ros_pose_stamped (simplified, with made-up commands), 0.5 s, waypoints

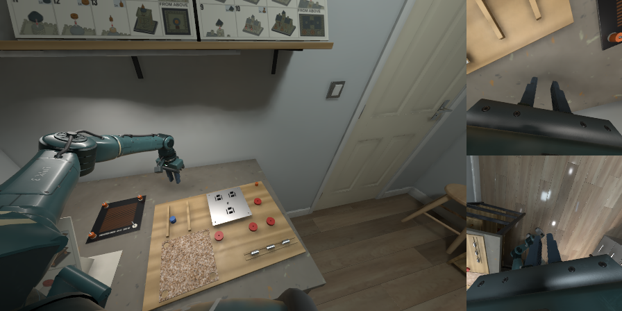R 285 -467 284, 0 -1 -100, -50 -86 1, 12. L 529 473 66, -1 0 -100, 0 100 0, 28. Base. Camera 112 30 592, 77 27 -58, 33 -94 0
right_pose: {position: {x: 0.2849, y: -0.4667, z: 0.2839}, orientation: {x: 0.966, y: -0.260, z: 0.003, w: 0.005}}
right_gripper: {position: 0.0118}
left_pose: {position: {x: 0.5292, y: 0.4735, z: 0.0661}, orientation: {x: -0.001, y: -1.000, z: -0.001, w: 0.004}}
left_gripper: {position: 0.0278}
base: {forward: 0.0000, left: 0.0000, turn_left: 0.000}

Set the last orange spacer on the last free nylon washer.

right_pose: {position: {x: 0.2852, y: -0.4675, z: 0.2833}, orientation: {x: 0.966, y: -0.260, z: 0.002, w: 0.005}}
left_pose: {position: {x: 0.5294, y: 0.4729, z: 0.0664}, orientation: {x: -0.001, y: -1.000, z: -0.002, w: 0.005}}
base: {forward: 0.0230, left: -0.0709, turn_left: -0.074}
